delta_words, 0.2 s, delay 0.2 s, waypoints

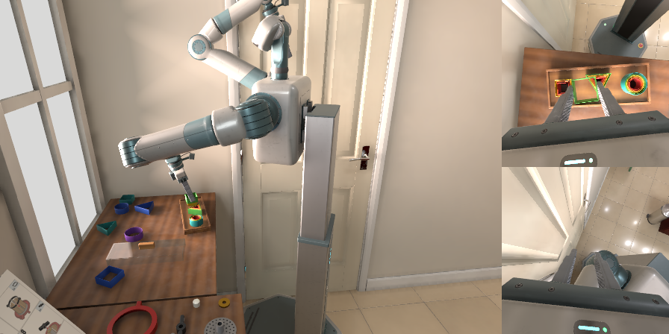R 158 71 1513, 39 91 14, 34 0 -94, 41. L -303 712 1386, 29 95 10, 35 -1 -94, 53. Base. Camera 807, -1 38 93, 100 2 0

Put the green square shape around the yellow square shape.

R right 1 away 2 tipaway 0 L left 12 down 12 away 61 cw 4 close 3 B500500499
